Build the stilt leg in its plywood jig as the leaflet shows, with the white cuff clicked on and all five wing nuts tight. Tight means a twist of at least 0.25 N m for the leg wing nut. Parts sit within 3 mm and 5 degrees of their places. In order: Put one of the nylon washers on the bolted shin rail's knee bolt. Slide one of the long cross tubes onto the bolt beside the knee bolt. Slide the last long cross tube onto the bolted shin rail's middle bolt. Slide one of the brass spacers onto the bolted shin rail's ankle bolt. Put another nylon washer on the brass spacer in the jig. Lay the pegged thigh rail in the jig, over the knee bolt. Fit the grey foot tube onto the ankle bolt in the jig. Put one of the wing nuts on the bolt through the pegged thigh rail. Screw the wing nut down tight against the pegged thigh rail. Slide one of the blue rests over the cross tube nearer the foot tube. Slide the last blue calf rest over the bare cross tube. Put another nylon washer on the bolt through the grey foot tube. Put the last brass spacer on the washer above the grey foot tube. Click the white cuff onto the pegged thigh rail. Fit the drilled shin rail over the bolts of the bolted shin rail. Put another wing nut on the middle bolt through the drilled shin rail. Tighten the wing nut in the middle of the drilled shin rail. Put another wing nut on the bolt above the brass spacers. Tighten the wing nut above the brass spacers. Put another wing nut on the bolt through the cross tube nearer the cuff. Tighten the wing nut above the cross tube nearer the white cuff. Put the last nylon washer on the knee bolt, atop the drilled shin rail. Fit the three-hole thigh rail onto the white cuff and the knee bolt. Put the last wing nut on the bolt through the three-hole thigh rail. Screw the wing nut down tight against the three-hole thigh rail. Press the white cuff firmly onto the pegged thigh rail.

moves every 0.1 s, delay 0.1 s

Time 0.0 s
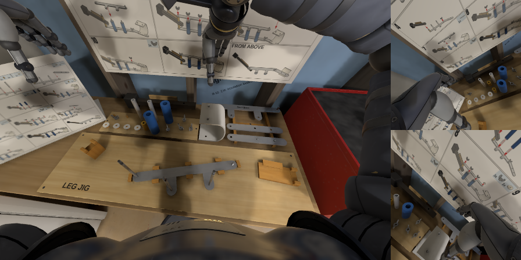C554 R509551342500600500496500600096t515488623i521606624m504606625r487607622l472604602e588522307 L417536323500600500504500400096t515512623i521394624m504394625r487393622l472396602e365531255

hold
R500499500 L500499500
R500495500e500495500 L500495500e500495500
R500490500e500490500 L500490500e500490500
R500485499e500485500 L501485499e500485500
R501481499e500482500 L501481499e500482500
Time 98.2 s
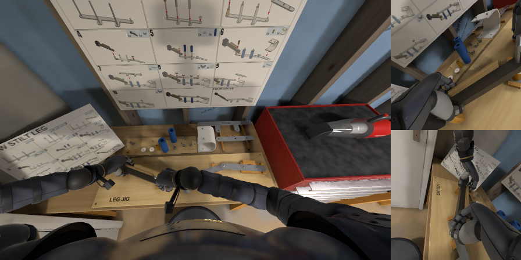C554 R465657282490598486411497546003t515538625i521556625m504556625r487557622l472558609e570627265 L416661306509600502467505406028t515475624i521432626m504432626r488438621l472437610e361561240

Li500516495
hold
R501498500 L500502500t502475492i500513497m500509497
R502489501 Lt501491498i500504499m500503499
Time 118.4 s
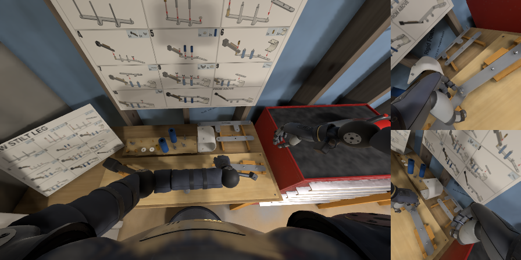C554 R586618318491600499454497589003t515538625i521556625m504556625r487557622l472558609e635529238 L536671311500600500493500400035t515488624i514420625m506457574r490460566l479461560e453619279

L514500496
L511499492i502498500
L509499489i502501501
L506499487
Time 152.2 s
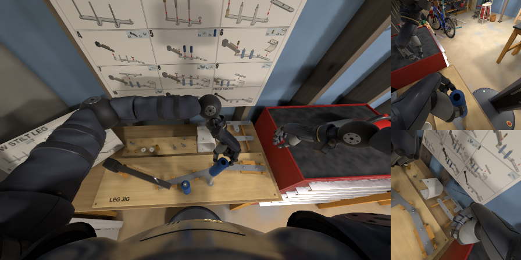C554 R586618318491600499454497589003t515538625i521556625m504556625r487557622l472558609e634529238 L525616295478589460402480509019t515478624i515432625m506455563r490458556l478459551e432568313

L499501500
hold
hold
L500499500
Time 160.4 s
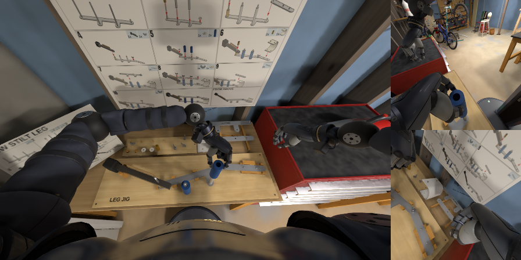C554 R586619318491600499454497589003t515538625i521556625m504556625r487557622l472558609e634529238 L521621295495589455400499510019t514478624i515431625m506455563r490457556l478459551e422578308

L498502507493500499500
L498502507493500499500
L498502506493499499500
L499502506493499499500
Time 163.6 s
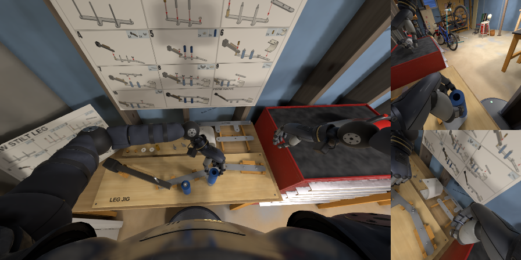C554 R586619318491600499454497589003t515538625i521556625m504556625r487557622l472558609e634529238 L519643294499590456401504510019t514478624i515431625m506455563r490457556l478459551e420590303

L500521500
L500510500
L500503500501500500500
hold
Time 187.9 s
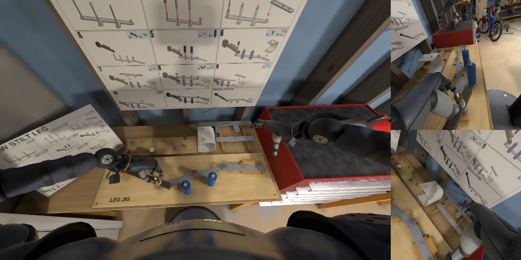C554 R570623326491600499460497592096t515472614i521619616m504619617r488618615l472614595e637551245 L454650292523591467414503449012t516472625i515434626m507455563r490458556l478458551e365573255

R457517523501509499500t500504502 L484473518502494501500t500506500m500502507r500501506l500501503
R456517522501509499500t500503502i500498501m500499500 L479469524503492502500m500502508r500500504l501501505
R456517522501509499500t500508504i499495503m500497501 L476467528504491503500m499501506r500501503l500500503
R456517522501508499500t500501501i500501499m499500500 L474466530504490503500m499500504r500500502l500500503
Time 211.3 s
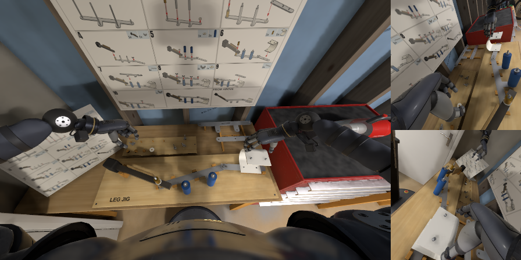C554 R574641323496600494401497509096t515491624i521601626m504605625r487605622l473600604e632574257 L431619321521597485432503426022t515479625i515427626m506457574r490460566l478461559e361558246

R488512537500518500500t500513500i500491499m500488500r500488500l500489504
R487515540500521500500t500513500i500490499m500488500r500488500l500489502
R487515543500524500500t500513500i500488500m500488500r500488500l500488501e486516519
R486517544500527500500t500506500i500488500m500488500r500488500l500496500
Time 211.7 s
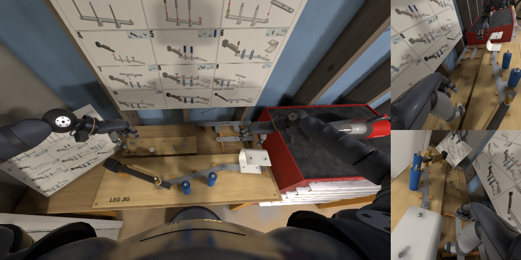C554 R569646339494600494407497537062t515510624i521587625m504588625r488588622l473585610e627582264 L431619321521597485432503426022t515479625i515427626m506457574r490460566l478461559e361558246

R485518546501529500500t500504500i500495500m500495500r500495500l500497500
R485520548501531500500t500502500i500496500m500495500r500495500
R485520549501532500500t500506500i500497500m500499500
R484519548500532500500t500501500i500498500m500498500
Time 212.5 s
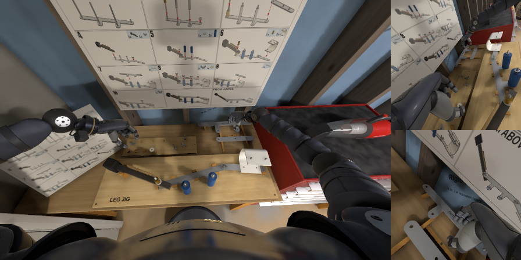C554 R557662379490600499469498595041t515520624i521575625m504576625r488578622l473580609e604598284 L431619321521597485432503426022t515479625i515427626m506457574r490460566l478461559e361558246

R489518536501519499500
R491516528501515500500
R494514519501510500500
R497508510501505499500
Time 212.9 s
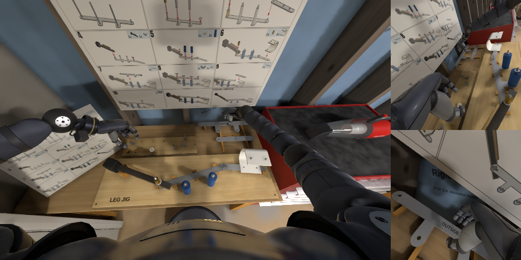C554 R553669393490600501493498600044t515517624i521577625m504577625r488578622l473580609e587602294 L431619321521597485432503426022t515479625i515427626m506457574r490460566l478461559e361558246

hold
hold
R501500500
hold
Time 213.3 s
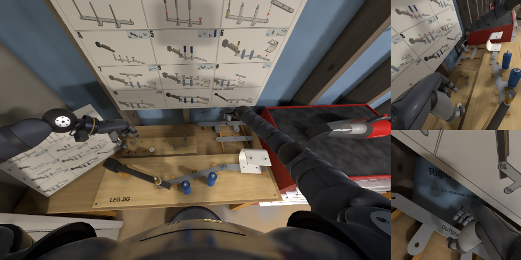C554 R552671395491600502496497600044t515517624i521577625m504577625r488578622l473580609e583602296 L431619321521597485432503426022t515479625i515427626m506457574r490460566l478461559e361558246

R500501500
R500508500
R500515499
R500517499
R500515500
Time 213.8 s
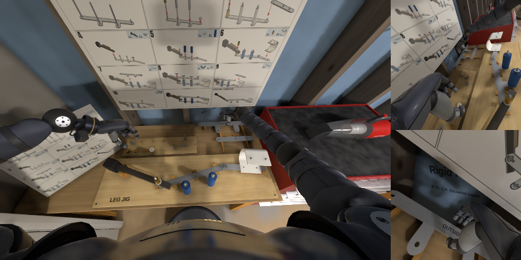C554 R552674395491600502496497600044t515517624i521577625m504577625r488578622l473580609e581603296 L431619321521597485432503426022t515479625i515427626m506457574r490460566l478461559e361558246

R500509500
hold
hold
hold
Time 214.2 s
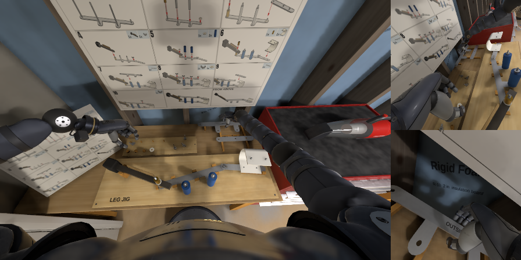C554 R552678395491600502496497600044t515517624i521577625m504577625r488578622l473580609e578603297 L431619321521597485432503426022t515479625i515427626m506457574r490460566l478461559e361558246

hold
Rt500504500i500496500m500496500r500496500l500497500
Rt500505500i500495500m500495500r500495500
R500500500i500495500m500495500r500495500l500496500
Rt500504500i500495500m500495500r500495500l500496500
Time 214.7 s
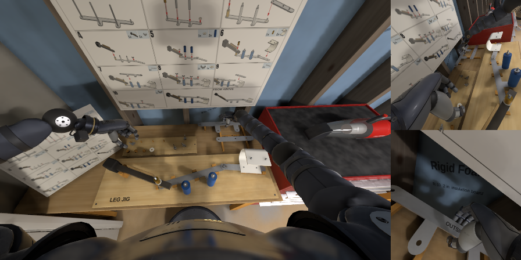C554 R552678395491600502496497600037t515521624i521573625m504573625r488574622l473577609e578603297 L431619321521597485432503426022t515479625i515427626m506457574r490460566l478461559e361558246

Rt500503500i500495500m500495500r500495500l500496500
Rt500503500i500495500m500501500r500495500l500496500
Ri500499500m500499500r500495500l500493500
Rt501511498i500496499m500497499r500498500
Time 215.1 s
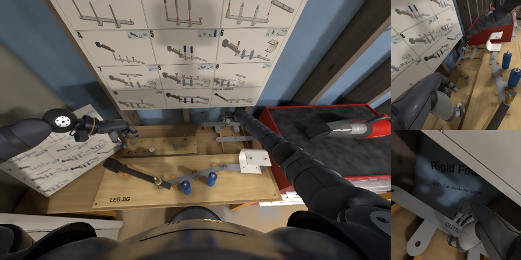C554 R552678395491600502496497600032t515523624i521569626m504571625r487569622l472572609e578603297 L431619321521597485432503426022t515479625i515427626m506457574r490460566l478461559e361558246

Rt501519495i500492497m500494498r500497499
Rt502521494i500490497r500496499
Rt502521494i500489497m500494498l500498500
hold
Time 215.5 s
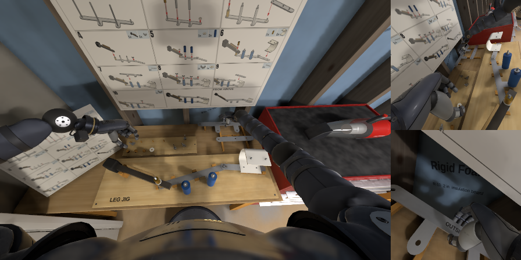C554 R552678395491600502496497600029t516525624i521569625m504569625r487569622l472567610e578603297 L431619321521597485432503426022t515479625i515427626m506457574r490460566l478461559e361558246

hold
Ri499491498l500502500
hold
Rt501520494
Ri500490498
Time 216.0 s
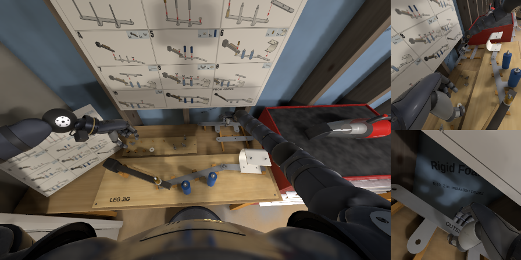C554 R552678395491600502496497600028t516525624i521569625m504569625r487568622l472567610e578603297 L431619321521597485432503426022t515479625i515427626m506457574r490460566l478461559e361558246

hold
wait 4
R499489498
R496478494
R490472483501498500500e528499487
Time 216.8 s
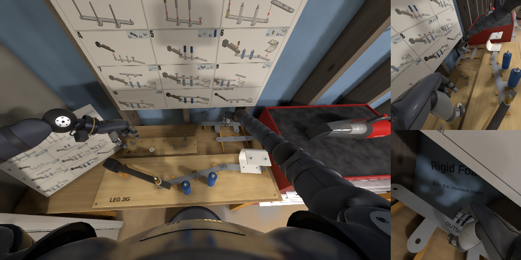C554 R552677394491600502496497600028t516525624i521569625m504569625r487568622l472568610e580603296 L431619321521597485432503426022t515479625i515427626m506457574r490460566l478461559e361558246

R483471470500497500500
R477473460500496500500
R474476456500496500500
R473480454499496500500
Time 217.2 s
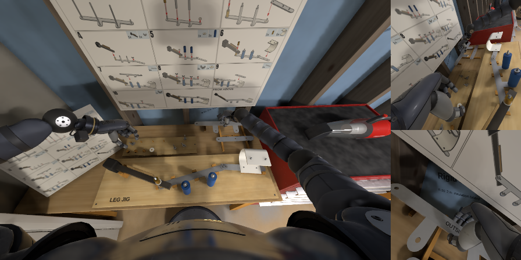C554 R545665383491600503492496600028t516525624i521569625m504569625r487568622l472568610e591604289 L431619321521597485432503426022t515479625i515427626m506457574r490460566l478461559e361558246

R472482454499495501500
R472483454499495501500
R472483454499495500500
R473483453499495500500
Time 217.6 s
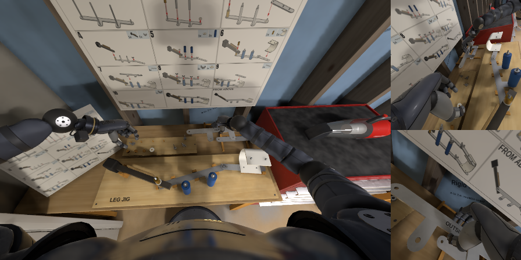C554 R533657363491600503486496599028t516525624i521569625m504569625r487568622l472568610e598607280 L431619321521597485432503426022t515479625i515427626m506457574r490460566l478461559e361558246

R472484453499494500500e504504490
R472484453499494500500e502504493
R472484454499495500500e498506494
R472484453499495500500e494508494
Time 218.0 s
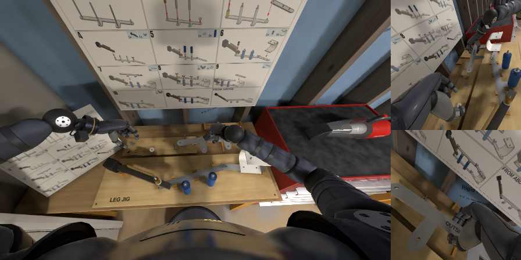C554 R521650343491600502478496598028t516525624i521569625m504569625r487568622l472568610e600609275 L431619321521597485432503426022t515479625i515427626m506457574r490460566l478461559e361558246

R472483453500495500500e490509495
R472484453500495500500e487511496
R472485454499496500500e483513497
R473487456499496500500e479514498
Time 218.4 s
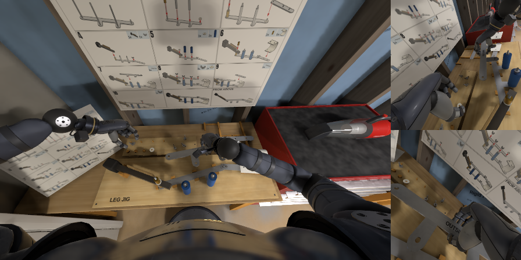C554 R509643323491600502472496596028t517525624i521569625m504569625r487568622l472568610e596613272 L431619321521597485432503426022t515479625i515427626m506457574r490460566l478461559e361558246

R476490460499497500500e479514497
R482496469499498500500
R488501479500498500500
R494502489
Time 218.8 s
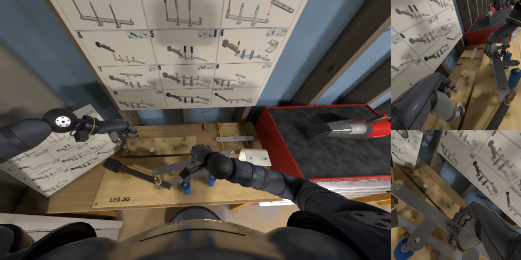C554 R500639306491600501468496595028t517525624i521569625m504569625r487568622l472568610e588619271 L431619321521597485432503426022t515479625i515427626m506457574r490460566l478461559e361558246

hold
R500500500499500500500
hold
hold
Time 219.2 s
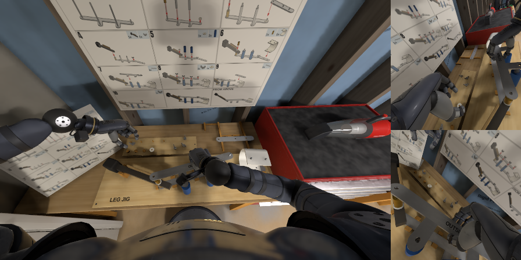C554 R498640303491600500467497594028t517525624i521569625m504569625r487568622l472568610e586620270 L431619321521597485432503426022t515479625i515427626m506457574r490460566l478461559e361558246

R500501501
R500503502
R501505502499499499500
R501504501
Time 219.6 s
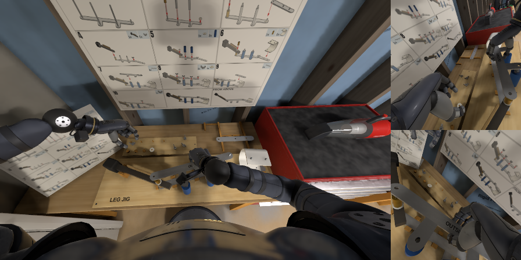C554 R498641304491600500467497594028t517525624i521569625m504569625r487568622l472568610e587620270 L431619321521597485432503426022t515479625i515427626m506457574r490460566l478461559e361558246

R500503500
R500503499
R500504499
R500504500
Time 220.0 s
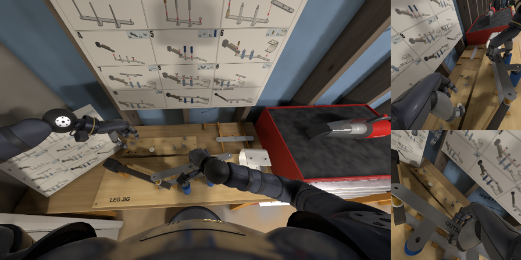C554 R498642304492600499466498594028t517525624i521569625m504569625r487568622l472568610e587620269 L431619321521597485432503426022t515479625i515427626m506457574r490460566l478461559e361558246

R500503500
hold
hold
hold
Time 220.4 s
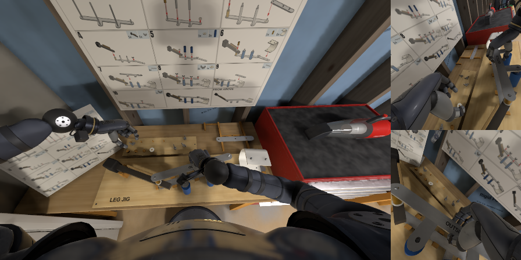C554 R498644304492600499466498594028t517525624i521569625m504569625r487568622l472568610e587620269 L431619321521597485432503426022t515479625i515427626m506457574r490460566l478461559e361558246

hold
R501500500
R501502500
R500503500
R500504500
R500504500
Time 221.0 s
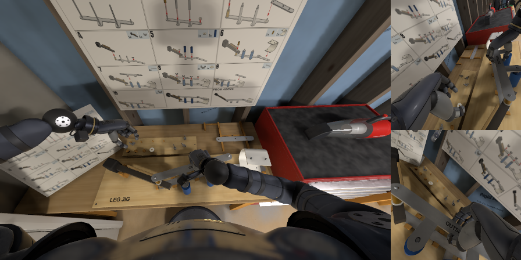C554 R498645304492600499466498594028t517525624i521569625m504569625r487568622l472568610e588620268 L431619321521597485432503426022t515479625i515427626m506457574r490460566l478461559e361558246

R500504500
R500503500
R501503500
R500503500
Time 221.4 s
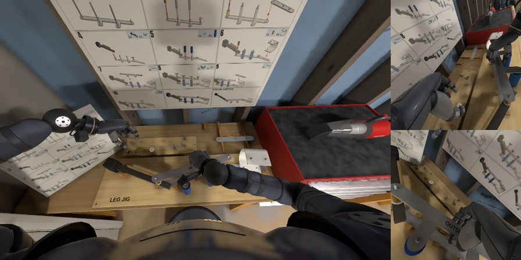C554 R498647304492600499466498594028t517525624i521569625m504569625r487568622l472568610e588620267 L431619321521597485432503426022t515479625i515427626m506457574r490460566l478461559e361558246

hold
R500500499
hold
hold
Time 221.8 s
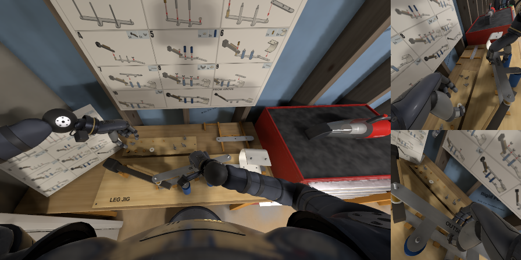C554 R498648304492600499466498594028t517525624i521569625m504569625r487568622l472568610e588621267 L431619321521597485432503426022t515479625i515427626m506457574r490460566l478461559e361558246

Rt500512497i500494499m500496499r500498500
Rt500502500i500499500m500499500r500499500
Rt500499500i500501500m500501500r500501500l500501500
Rt500498500i500502500m500503500r500503500l500503500
Rt500497500i500504500m500504500r500504500l500505500
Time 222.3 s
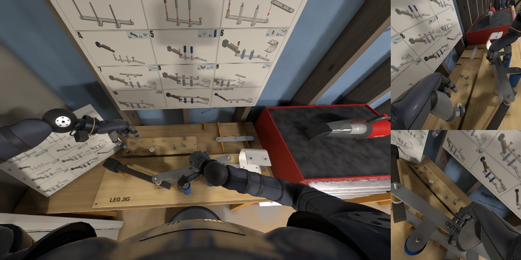C554 R498648304492600499466498594031t517524624i521570626m504569625r487568622l472568610e588621267 L431619321521597485432503426022t515479625i515427626m506457574r490460566l478461559e361558246

Rt500494500i500506500m500506500r500509500l500509500
Rt499493500i500506500m500506500r500509499l500511500
hold
Rt499497500r501502500
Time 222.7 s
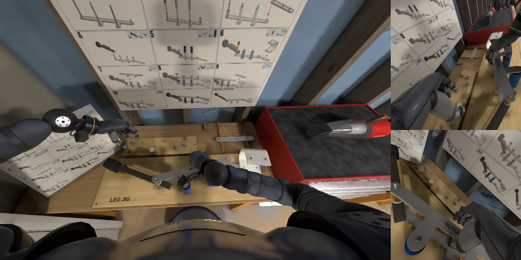C554 R498648304492600499466498594043t516518624i521576626m504576625r487577622l472578610e588621267 L431619321521597485432503426022t515479625i515427626m506457574r490460566l478461559e361558246

Rt499499500
hold
hold
R500499500
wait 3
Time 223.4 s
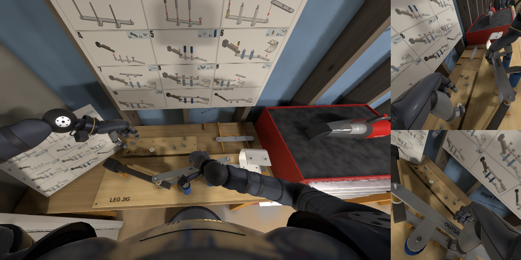C554 R498648304492600499466498594047t515515624i521578626m504578625r488579622l472581610e588621267 L431619321521597485432503426022t515479625i515427626m506457574r490460566l478461559e361558246

R500499500 L500498500
R500493500e501491502 L500493500e500493500
R500484500e501482501 L500484500e500484500
R501478500e501477500 L500478500e500478500
R501477499e500478500 L501477499e500477500
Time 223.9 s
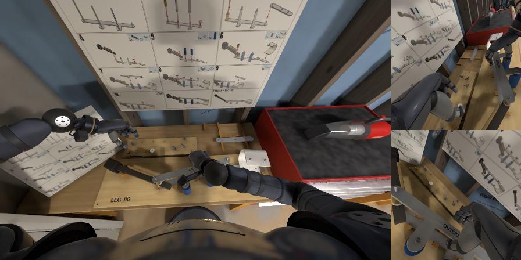C554 R498647304492600499466498594047t515515624i521578626m504578625r488579622l472581610e588620267 L431619321521597485432504426022t515479625i515427626m506457574r490460566l478461559e361558246

R500479500e500479500 L501479499e500478500
R500485500e500483499 L500484500e500483500
R500493500e501491499 Le500492500
hold
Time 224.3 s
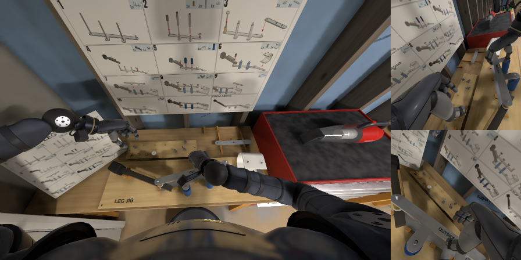C554 R498648304492600499466498594047t515515624i521578626m504578625r488579622l472581610e588620268 L431619321521597485432503426022t515479625i515427626m506457574r490460566l478461559e361558246

hold
hold
hold
R509494504 L507504504501503501500t500503500i500497500
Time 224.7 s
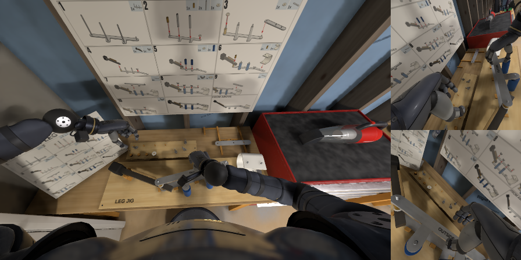C554 R498648304492600499466498594047t515515624i521578626m504578625r488579622l472581610e588620267 L431619321521597485432503426022t515479625i515427626m506457574r490460566l478461559e361558246

R519489509 L515511508502507502500t500508500i500491500
R531488515500499500500 L521519512503512503500
R541489520500498500500 L524524514505515504500
R548489522500498501500e548465497 L526527515506517505500
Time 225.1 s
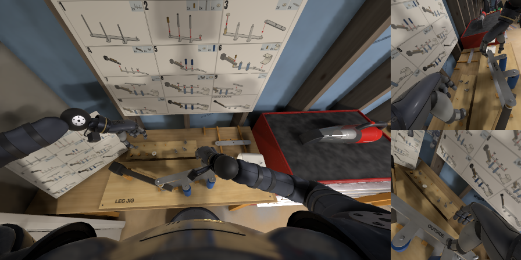C554 R508644308492600499465498594047t515515624i521578626m504578625r488579622l472581610e596616268 L437625325516598487423504436033t515486625i515419626m506457574r490460566l478461559e363563253

R550489521500498501500e549459494 L527529514507519505500
R552490519500497500500 L527531513508522505500
R552490517500497500500 L527533514510524504500
R553490514500498500500 L529535515511526503500e526522532
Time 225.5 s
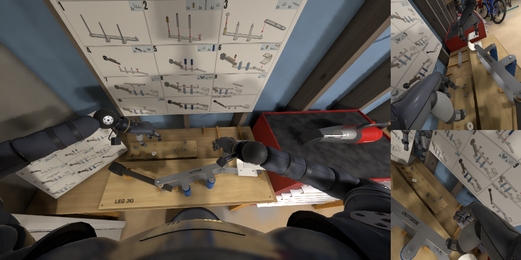C554 R530639317491600499461498592047t515515624i521578626m504578625r488579622l472581610e616599265 L448638331506600494407503463034t515487625i515419626m506457574r490460566l478461559e370572268

R555490510500498500500 L530536516512528502500e529522531
R556490505501497500500 L529536516513528501500
R555490501 L529536515512528500500
R555491497500498500500 L527534515512526499500
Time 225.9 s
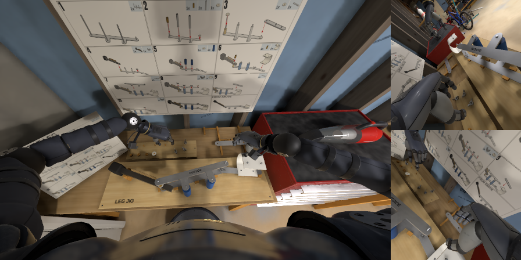C554 R553635321491600499458497590047t515515624i521578626m504578625r488579622l472581610e632576254 L461654339504599510400504505034t515487625i515419626m506457574r490460566l478461559e383583281

R554491495499497500500 L525533514511524498500
R551493494 L523532514510522498500
R546495494500499501500 L522531514508520498500
R536499495500499501500 L520530513507518497500
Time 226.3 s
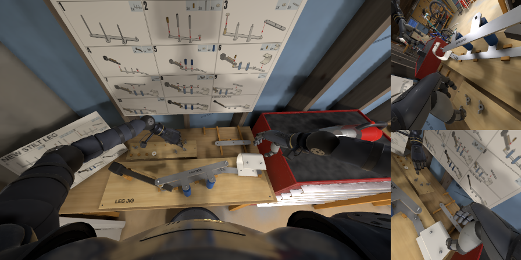C554 R576631319491600499455497589047t515515624i521578626m504578625r488579622l472581610e637550244 L472669346513597521408503540034t515487625i515419626m506457574r490460566l478461559e399594289

R526502498500499500500 L519528512506515497500
R513502499 L515524509505512498500
L510518506504508498500
L504510503502504499500
